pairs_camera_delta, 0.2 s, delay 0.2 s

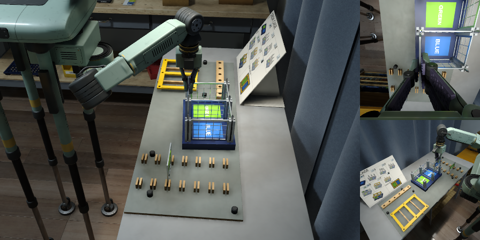R 29 -117 1282, 1 75 66, 100 1 -2, 3. Base. Camera 1767, 0 -78 -62

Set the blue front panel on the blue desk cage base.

position x=+1 y=+6 z=+4 rotation rx=+0.0 ry=+0.4 rz=+0.3 grip=-3
